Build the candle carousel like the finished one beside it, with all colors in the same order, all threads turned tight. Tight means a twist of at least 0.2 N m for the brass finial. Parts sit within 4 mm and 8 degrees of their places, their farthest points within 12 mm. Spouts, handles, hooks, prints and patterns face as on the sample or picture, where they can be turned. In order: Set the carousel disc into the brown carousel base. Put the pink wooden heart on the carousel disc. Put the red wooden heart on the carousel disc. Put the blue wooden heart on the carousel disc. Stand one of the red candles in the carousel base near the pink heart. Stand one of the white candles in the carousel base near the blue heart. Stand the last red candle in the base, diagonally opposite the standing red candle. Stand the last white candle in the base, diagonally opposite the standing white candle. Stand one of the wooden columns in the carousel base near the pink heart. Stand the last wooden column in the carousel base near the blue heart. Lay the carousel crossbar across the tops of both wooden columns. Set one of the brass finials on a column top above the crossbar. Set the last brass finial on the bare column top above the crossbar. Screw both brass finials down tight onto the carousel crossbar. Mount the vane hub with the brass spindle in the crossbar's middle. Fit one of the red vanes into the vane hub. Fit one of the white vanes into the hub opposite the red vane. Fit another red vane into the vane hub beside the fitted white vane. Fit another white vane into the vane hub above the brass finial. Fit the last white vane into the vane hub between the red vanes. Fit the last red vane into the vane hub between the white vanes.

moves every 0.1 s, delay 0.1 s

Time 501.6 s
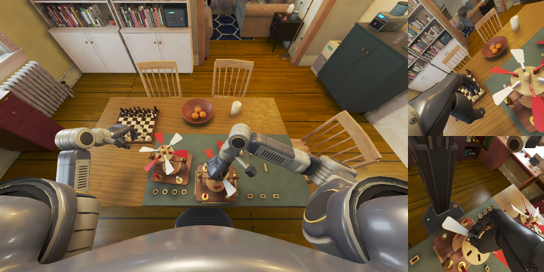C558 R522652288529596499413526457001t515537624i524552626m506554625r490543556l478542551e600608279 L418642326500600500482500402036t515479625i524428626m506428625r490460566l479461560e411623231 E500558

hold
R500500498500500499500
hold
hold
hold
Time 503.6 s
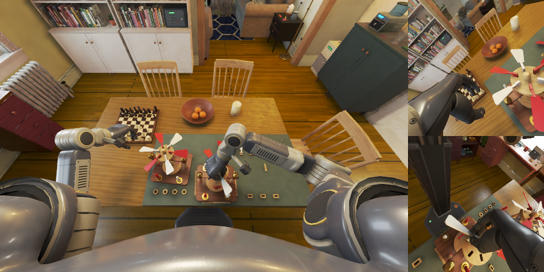C558 R521655290527596494410523462001t515538624i523553626m506554626r490543556l478542551e600610277 L418642326500600500482500402036t515479625i524428626m506428625r490460566l479461560e411623231 E500558

R505501500501501512500e514503474
R505502499502501512500
R506502498503500513500
R507504496505499514500t502517494m500491495
R507505496507498514500
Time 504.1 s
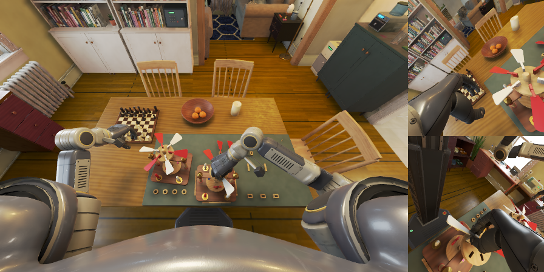C558 R523655290505600495407503464001t515538624i524553626m506555626r490543556l478542551e606612262 L418642326500600500482500402036t515479625i524428626m506428625r490460566l479461560e411623231 E500558

R506505497504497509500
R503505499500495503500
hold
R501504499
hold
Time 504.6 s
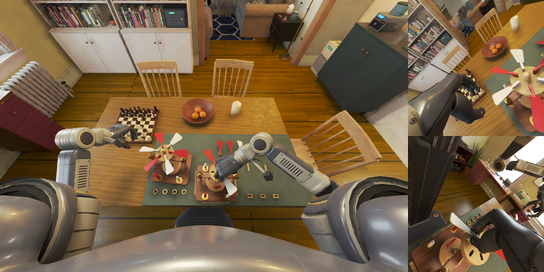C558 R525655289492600500409493459000t514538624i523552625m507554625r490543556l478542551e609612254 L418642326500600500482500402036t515479625i524428626m506428625r490460566l479461560e411623231 E500558

Ri498489496
hold
hold
hold
R500501499499500502500t504518493i496492496
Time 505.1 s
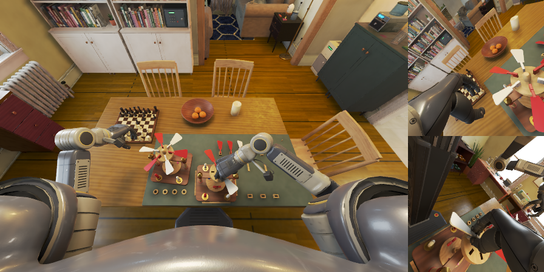C558 R525656289492600500409493459000t514538624i525550625m507554625r490543556l478542551e609612254 L418642326500600500482500402036t515479625i524428626m506428625r490460566l479461560e411623231 E500558

R501500500499499505500
R502500499501498506500
R502500498503497506500
R502500498504497506500i498489495
R502500498504498505500t503512496i499492497m499495498
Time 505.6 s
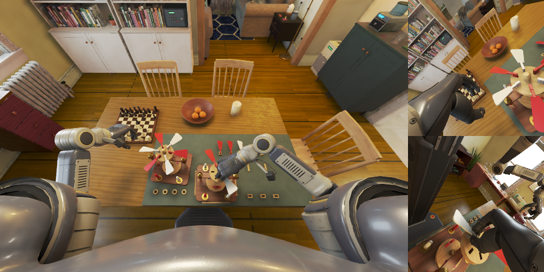C558 R525656289485599501411487457000t515538624i523552625m507554625r490543556l478542551e609613250 L418642326500600500482500402036t515479625i524428626m506428625r490460566l479461560e411623231 E500558

R501500498503499503500
hold
Rt503513495m499494497
Rt503515495i497492497m499493497
Rt503518493i497490496m499492496
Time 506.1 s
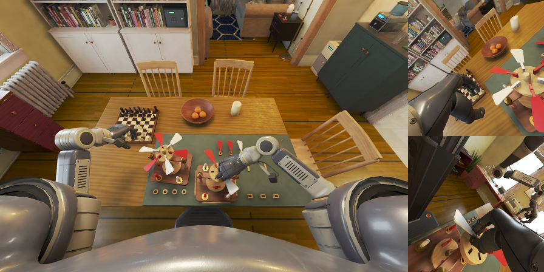C558 R525656289480598505412484454000t515538624i524551625m506554625r490543556l478542551e609613247 L418642326500600500482500402036t515479625i524428626m506428625r490460566l479461560e411623231 E500558

R501500497504499500500
R501500497507498500500
R500500496509498501500
R500500495510499502500
R501501496509499502500
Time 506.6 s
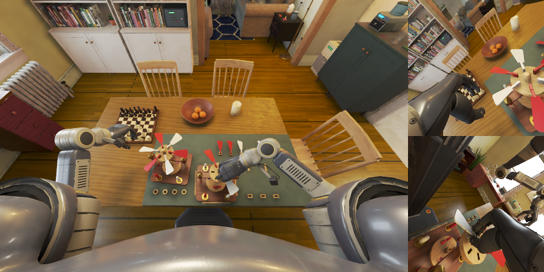C558 R525655289479597513414488451000t515538624i524551625m506553625r490543556l478542551e610612244 L418642326500600500482500402036t515479625i524428626m506428625r490460566l479461560e411623231 E500558

R501501496508499503500
R501501497505499502500
R501501498502500501500
hold
hold
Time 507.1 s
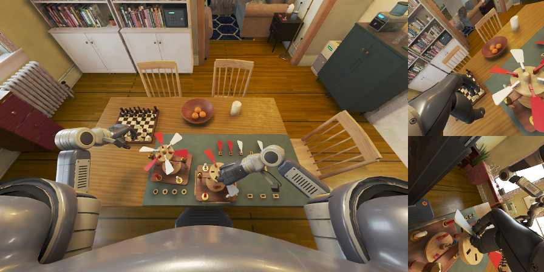C558 R526655288476594524414491449000t515538624i524551625m506553625r490543556l478542551e612610238 L418642326500600500482500402036t515479625i524428626m506428625r490460566l479461560e411623231 E500558

R500500500
R500499500500500499500
hold
hold
R500501499503500502500
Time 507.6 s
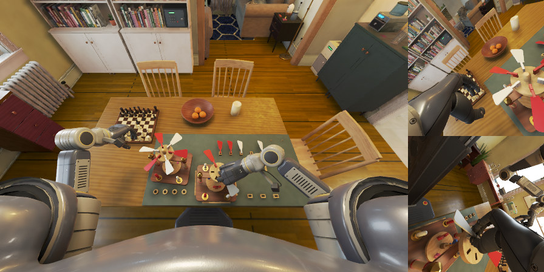C558 R526655288477594524414492449000t515538624i524551625m506553625r490543556l478542551e612610238 L418642326500600500482500402036t515479625i524428626m506428625r490460566l479461560e411623231 E500558

R501501498506500504500
R502502497508501504500e504492483
R501503497508501504500e506489485
R501503497507500504500e507489489
R501503497505500504500e506491493
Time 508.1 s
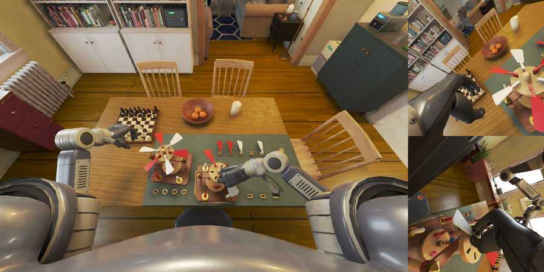C558 R526656288472590534414492449000t515538624i524550625m506553625r490543556l478542551e613607232 L418642326500600500482500402036t515479625i524428626m506428625r490460566l479461560e411623231 E500558

R501503498503500502500e506492497
R501503499502500501500e505493501
Re503496502
hold
hold
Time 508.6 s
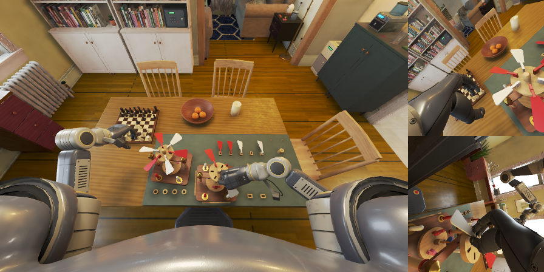C558 R526657287469587539414492449000t515538624i524550625m506553624r490543556l478542551e616603230 L418642326500600500482500402036t515479625i524428626m506428625r490460566l479461560e411623231 E500558

R499500499500500498500t504527488i497488494m499490495e503497506
R499500499500501496500t505529487i496487494m499489495e506494512
R498500499500502494500t505530486e508492519
R497499499499503492500
R496499499499503491500t505529486i498485493
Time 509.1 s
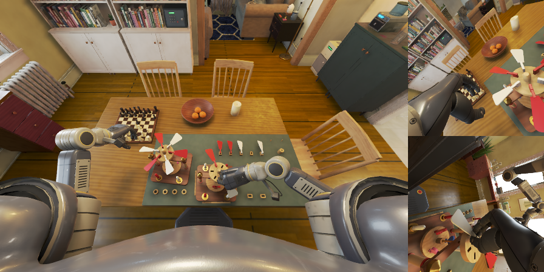C558 R526657287474588539413497450000t515538624i522551625m504552624r490543556l478542551e618601235 L418642326500600500482500402036t515479625i524428626m506428625r490460566l479461560e411623231 E500558

R496499499500503492500t504522491i499487495m502493497r500500499l500500499
R498499499500502495500t504520491i500488495
hold
Rt503521491i498490495
R500500499i498492496
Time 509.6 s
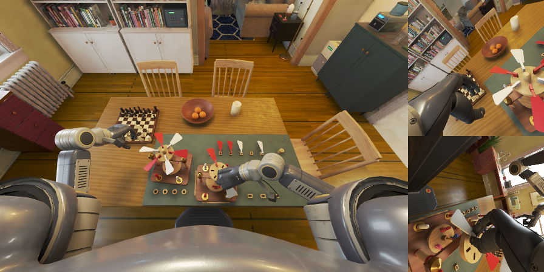C558 R525656287486591539412506454000t515537624i523550625m507553625r490543555l478542550e618603240 L418642326500600500482500402036t515479625i524428626m506428625r490460566l479461560e411623231 E500558

hold
R500500499500499499500t503523491i498491497m499491496
R500500499501499497500t503524490i497491496m498491495
R499500499502499495500i497490496m498490495
R499500499502499494500
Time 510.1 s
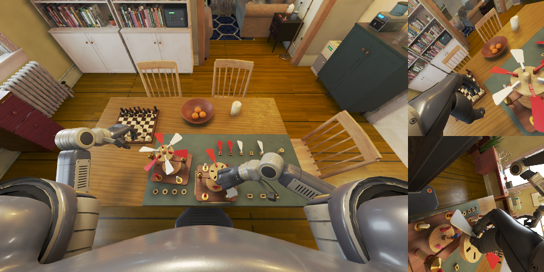C558 R525656287487591539412508453000t515538624i523550625m507553625r490543555l478542550e617603241 L418642326500600500482500402036t515479625i524428626m506428625r490460566l479461560e411623231 E500558

R499500499502499493500m500491495
R499501499502499493500t503525489
R499502499502499494500t503526488i497489495m500490495
R499502499501500496500
R500503499t504529486i497487494m499488494
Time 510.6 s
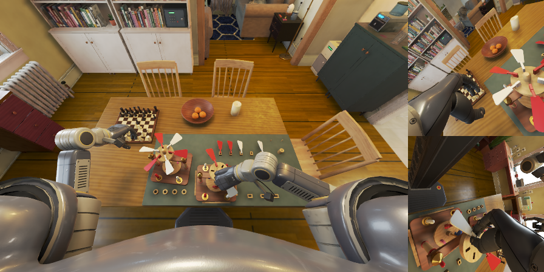C558 R525657287497591542415520452000t515538624i523550625m506553624r490543555l478542550e615606247 L418642326500600500482500402036t515479625i524428626m506428625r490460566l479461560e411623231 E500558

R500503499500500499500t505532484i497486493m498486493
Rt505533483m498486492
Ri496488494m497485492
Ri497487494m499486492
hold
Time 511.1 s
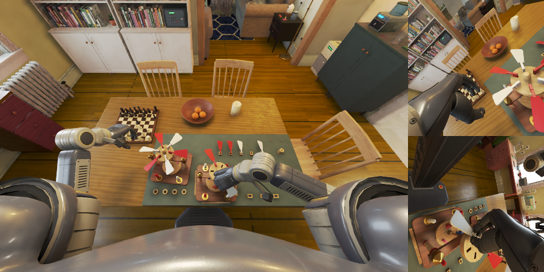C558 R525657287500590543415522452000t514538624i523549625m502552624r490543555l478542550e614607248 L418642326500600500482500402036t515479625i524428626m506428625r490460566l479461560e411623231 E500558

R500501499500501501500
R501501499500502504500i494490495m500486493
R502502499499503505500
R502504499499503504500
R501504499499501503500i497486493m497485491
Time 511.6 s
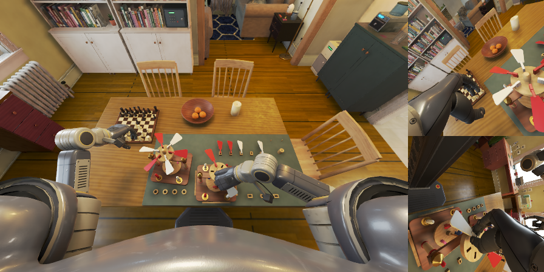C558 R525657287497590543413518455000t514538624i522549625m507553625r490543555l478542550e615606245 L418642326500600500482500402036t515479625i524428626m506428625r490460566l479461560e411623231 E500558

R501505500499500502500
R501505501
R501506500500500501500t506533483i496490495m495484491
hold
hold
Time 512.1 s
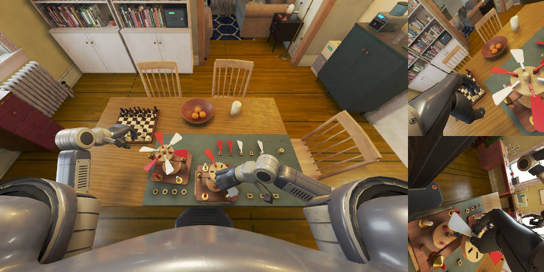C558 R525658287494590542412515455000t514538624i524547624m509553624r490543555l478542550e616605243 L418642326500600500482500402036t515479625i524428626m506428625r490460566l479461560e411623231 E500558

hold
R501502500t504518493i498496498m497491496
R501500500t500501500i501500500m500499500
Rt500498500i500501500m500501500
Rt500498500i500502500m501503500
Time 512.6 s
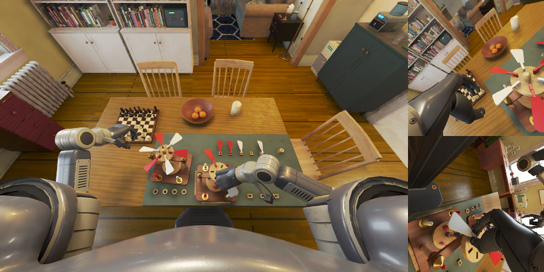C558 R525658287494591542412515455000t514536624i525548624m509554625r490543555l478542550e616605243 L418642326500600500482500402036t515479625i524428626m506428625r490460566l479461560e411623231 E500558

Rt500498499i501505500m501504499
R500499500499500500500t501494500i502512501m500508500r500499502l500499501
R500497501494500499500i500514501m499506500r500498506l500499503
R500496501488500499500t501498501i500515502m498504501r500499504l501498506
R500496502485500499500i498510501m498501500r500497504l501499504
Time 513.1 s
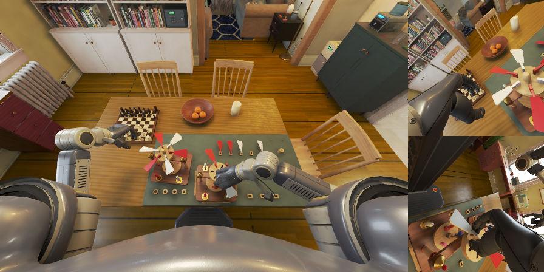C558 R525658288495593536412513454017t515530624i525560624m509562625r490541559l478540553e616605245 L418642326500600500482500402036t515479625i524428626m506428625r490460566l479461560e411623231 E500558

R500496502484500499500i499502501m498501501r500499505e491508520
R499496502484500499500i500497500l500500502
R500497501485500499500m499500500r500501503
R500498500490500499500i500498500r500500502l500500502
Rr500500501l500500502
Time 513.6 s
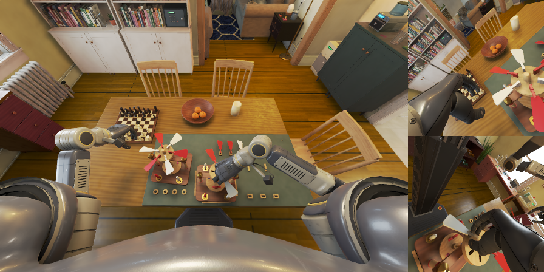C558 R525656288497600508412501452018t515531625i524563625m506563625r490540565l478539557e612608256 L418642326500600500482500402036t515479625i524428626m506428625r490460566l479461560e411623231 E500558

hold
Rl501500501
Rt500505500i500496500m500496500
R501500500499503501500t500506500i500495500
R501499501497505501500t500506500i500495500m500495500
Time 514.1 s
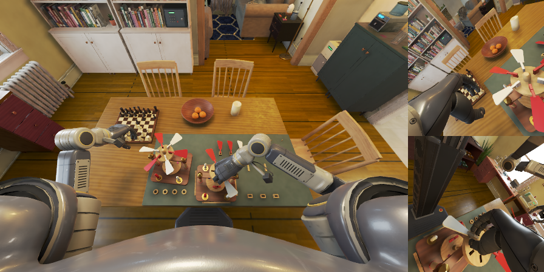C558 R525656288497600507412500453013t515533625i524561625m506561625r490540566l479539559e611609258 L418642326500600500482500402036t515479625i524428626m506428625r490460566l479461560e411623231 E500558

R501499500498504501500t500506500i500495500m500495500
Rt500506500i500495500m500495500
Rt500501499i500494500m500499500
Rt501509497i499497498m500497498
Rt502523491i497491496m499491495r500501498l500500498
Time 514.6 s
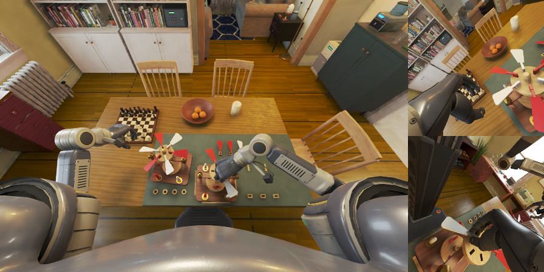C558 R525656288496600504410498457004t515537625i524554626m506556626r490540566l479540559e611609256 L418642326500600500482500402036t515479625i524428626m506428625r490460566l479461560e411623231 E500558

Rt504534484i496486493m499486492r500500497
R500501499t505536481i496483492m499484491r500500497l500500497
Rr500500497
R501502499t505534482r500500497l501501498
R501503499r500500497l501501498
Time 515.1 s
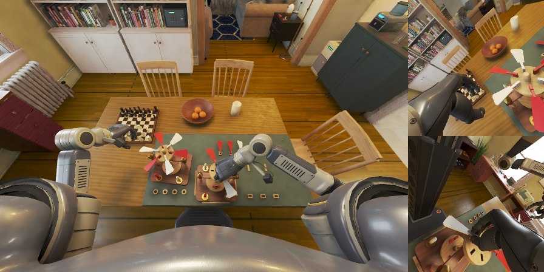C558 R525656288496600504410498457000t514541624i520555625m505556625r490540562l479540556e611609256 L418642326500600500482500402036t515479625i524428626m506428625r490460566l479461560e411623231 E500558

R500504500i499481491r500500497l500501498
R500504500
R501505500i497482492r499501497l500500498
R501505500i492485493
R501505500l500501498
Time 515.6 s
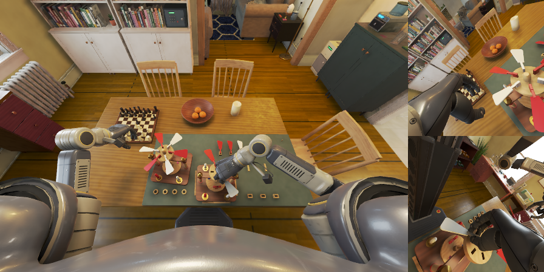C558 R525657288496600504410498457000t515540624i529553625m505556625r490541558l479541553e611609256 L418642326500600500482500402036t515479625i524428626m506428625r490460566l479461560e411623231 E500558

R501505500
R500504500i494483492r500502499
hold
hold
R501503500
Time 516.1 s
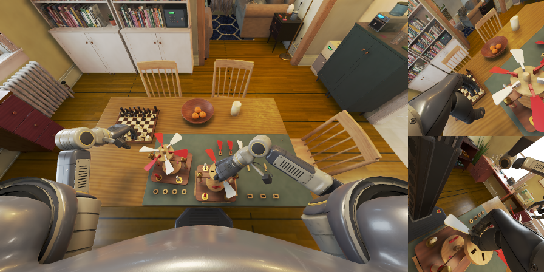C558 R525658288496600504410498457000t514541624i517556625m505556624r490543556l478542551e611609256 L418642326500600500482500402036t515479625i524428626m506428625r490460566l479461560e411623231 E500558

hold
Ri503480491
hold
R501502501500500499500t504533483
R501499501499499499500
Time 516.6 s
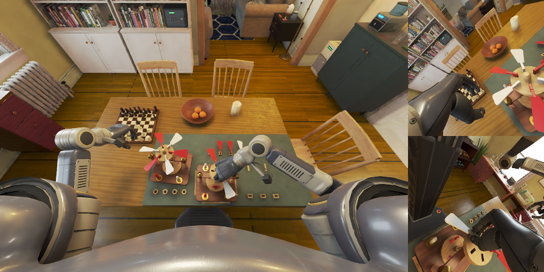C558 R525658288496600504410498457000t515541624i519556625m505555624r490543556l478542551e611609256 L418642326500600500482500402036t515479625i524428626m506428625r490460566l479461560e411623231 E500558

R501498502497497498500
R500497502495494497500t502533483m500485492
R500497502496495498500
hold
hold
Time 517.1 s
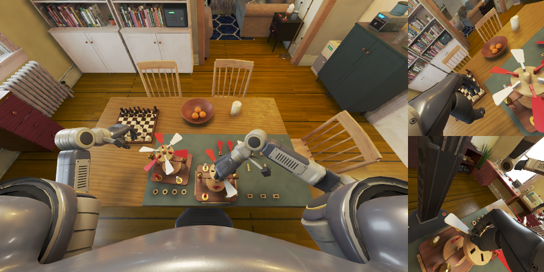C558 R525657289499600498413498451000t515541624i519556625m506555625r490543556l478542551e609609262 L418642326500600500482500402036t515479625i524428626m506428625r490460566l479461560e411623230 E500558

hold
hold
Rt501531484
Rt500516494i501490496m499493497
R500500499t500499500i500501500m500501500
Rt500499500i499502500m500502500
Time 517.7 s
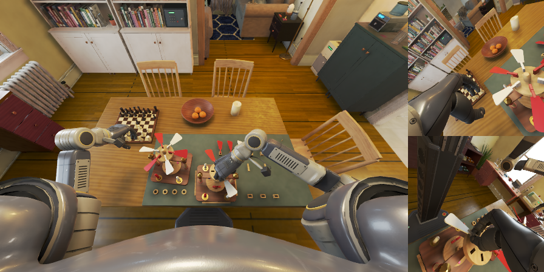C558 R525657289499600498413498451001t515540624i520556626m506556625r490543556l478542551e609609262 L418642326500600500482500402036t515479625i524428626m506428625r490460566l479461560e411623231 E500558

Rt500498500i499502500m500503500
Rt500497500i499503500m500503500
Rt500493500i501504500m500504500r500499502l500499502
Rt500494500i502502500r500499504l501498503
Ri503501500r500497505l501498505
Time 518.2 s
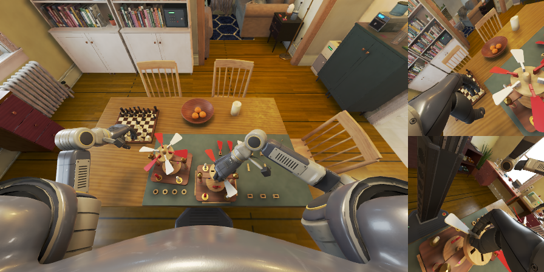C558 R525657289499600498413498451012t515534625i519561626m506561625r490542557l478541552e609609262 L418642326500600500482500402036t515479625i524428626m506428625r490460566l479461560e411623231 E500558

Ri503500500r500499506l500499504
hold
Ri502500500r500501503l500500502
Rr500500502
R501499499r500500502l500500502
R501497499
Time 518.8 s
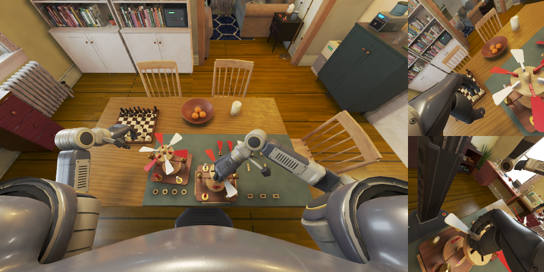C558 R525657289499600498413498451015t515532624i524561626m506562625r490541565l478540558e609609262 L418642326500600500482500402036t515479625i524428626m506428625r490460566l479461560e411623231 E500558

R500494499l501500501
R500490499
R500487499
R501486498
R501489498
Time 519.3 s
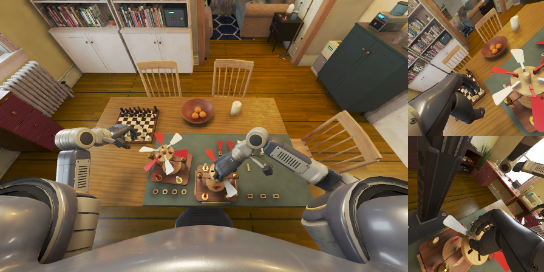C558 R525653289499600498413498451015t515532624i524561626m506562625r490541566l479540559e610608263 L418642326500600500482500402036t515479625i524428626m506428625r490460566l479461560e411623231 E500558

R500495499
hold
hold
R501499500i500501500
R505494504500502500500t500492500i500508500m500507500
